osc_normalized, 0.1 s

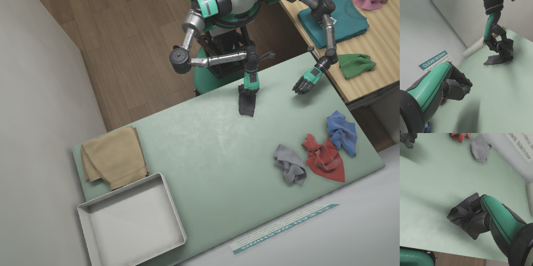R 499 -114 57, -18 3 -98, 97 -17 -18, 8, tips 16 39 123, 21 63 125, 4 62 125, -13 58 122, -28 58 109. L 608 87 77, 19 -53 -83, -28 78 -57, 0, tips 12 -43 123, 22 -50 125, 3 -51 125, -12 -50 122, -27 -53 109. Base. Camera 944 -578 1206, -27 10 -96, 40 92 -2

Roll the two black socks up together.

[0.003, 0.002, -0.016, 0.013, 0.081, 0.000, 1.00, 0.000, 0.000, 0.000, 0.000, 0.000, 0.000, 0.000, 0.000, 0.000, 0.000, 0.000, 0.000, 0.000, 0.000, 0.000, 0.000, 0.000, 0.000, 0.000, 0.000, 0.000, 1.00, 0.000, 0.000, 0.000, 0.000, 0.000, 0.000, 0.000, 0.000, 0.000, 0.000, 0.000, 0.000, 0.000, 0.000, 0.000, 0.000, 0.000, 0.000]
